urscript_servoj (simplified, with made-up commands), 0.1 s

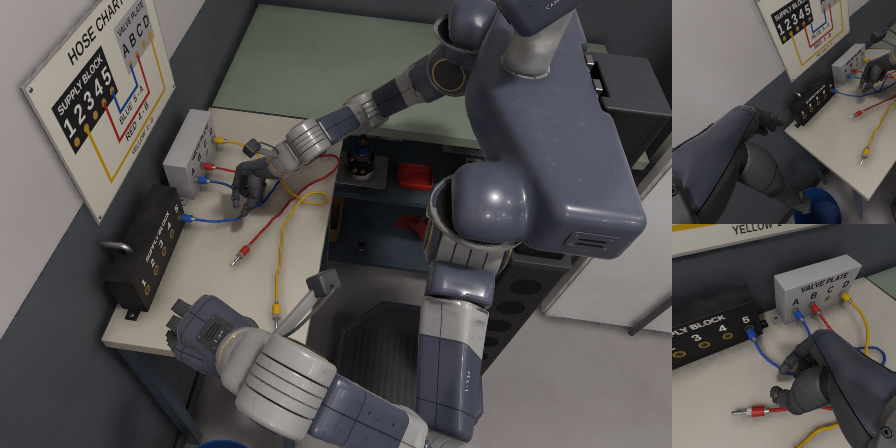R joints 25 42 -77 107 8 -93 116, 490 -19 98, 25 49 -83, 71 -68 -19, 9, tips 15 30 124, 15 64 126, 6 44 75, -10 40 66, -21 39 59. L joints 84 67 -37 101 99 -104 -7, 377 369 324, 3 -27 -96, -91 40 -14, 96, tips 15 12 123, 21 -106 124, 4 -106 125, -13 -107 122, -28 -104 102. Torso joints 631. Base. Camera 236 620 909, 4 -61 -79, -99 -13 5
right: servoj([0.4443, 0.7251, -1.3465, 1.8642, 0.1408, -1.6251, 2.0276])
right: rq_move(230)
right: set_thumb([0.015, 0.030, 0.124])
right: set_index([0.015, 0.064, 0.126])
right: set_middle([0.006, 0.044, 0.075])
right: set_ring([-0.010, 0.040, 0.066])
right: set_little([-0.021, 0.039, 0.059])
left: servoj([1.4646, 1.1744, -0.6418, 1.7553, 1.7231, -1.8114, -0.1309])
left: rq_move(0)
left: set_thumb([0.015, 0.012, 0.123])
left: set_index([0.021, -0.106, 0.124])
left: set_middle([0.004, -0.106, 0.125])
left: set_ring([-0.013, -0.107, 0.122])
left: set_little([-0.028, -0.104, 0.102])
set_torso([0.631])
set_base([0.000, 0.000, 0.0000])

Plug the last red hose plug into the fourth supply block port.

right: servoj([0.5350, 0.7136, -1.4464, 1.9243, 0.1140, -1.5620, 1.9211])
right: set_index([0.015, 0.064, 0.125])
right: set_middle([0.006, 0.044, 0.074])
right: set_little([-0.022, 0.039, 0.059])
set_base([0.000, 0.000, -0.0001])
